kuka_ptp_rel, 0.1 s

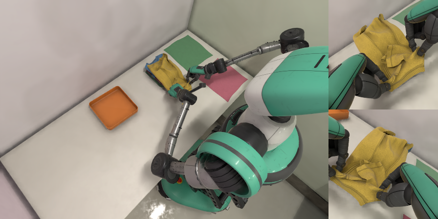R joints 86 73 -117 120 25 -31 81, 432 -209 53, 1 22 -97, 99 14 4, 0, tips 16 40 125, 16 57 126, 7 45 63, -10 43 56, -22 42 50. L joints 32 18 -63 107 7 -70 62, 416 -91 51, -2 -25 -97, -98 20 -3, 0, tips 16 -38 125, 16 -54 126, 6 -45 63, -11 -43 56, -22 -42 51. Torso joints 278. Base. Camera 129 458 992, 26 -39 -88, -71 -69 10

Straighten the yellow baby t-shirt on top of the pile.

R: PTP_REL {A1 0.81, A2 1.41, A3 0.32, A4 1.26, A5 0.85, A6 0.31, A7 -1.31}
L: PTP_REL {A1 0.21, A2 0.29, A3 0.28, A4 1.55, A5 -0.08, A6 -0.92, A7 -0.22}
